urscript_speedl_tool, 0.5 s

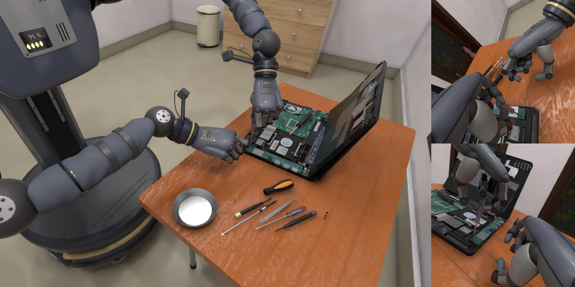R 66 459 465, 47 85 24, 87 -38 -32, 17, tips 17 24 106, 17 69 107, 7 43 74, -10 40 66, -21 39 60. L 125 415 518, -2 100 -4, -4 4 100, 1, tips 18 -34 106, 19 -55 108, 7 -45 63, -10 -43 56, -22 -42 51. Camera 1003, 2 68 74, 100 -3 0

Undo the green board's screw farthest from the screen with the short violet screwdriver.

speedl(in_tool([0.000, 0.000, 0.000, 0.00, 0.00, 0.00]), a=5) # right
rq_move(208) # right
set_thumb([0.000, 0.000, 0.000]) # right
set_index([0.000, 0.000, 0.000]) # right
set_middle([0.000, 0.000, 0.000]) # right
set_ring([0.000, 0.000, 0.000]) # right
set_little([0.000, 0.000, 0.000]) # right
speedl(in_tool([-0.001, 0.003, 0.000, 0.02, -0.04, -0.86]), a=5) # left
rq_move(255) # left
set_thumb([0.000, 0.000, 0.000]) # left
set_index([0.000, 0.000, 0.000]) # left
set_middle([0.000, 0.000, 0.000]) # left
set_ring([0.000, 0.000, 0.000]) # left
set_little([0.000, 0.000, 0.000]) # left
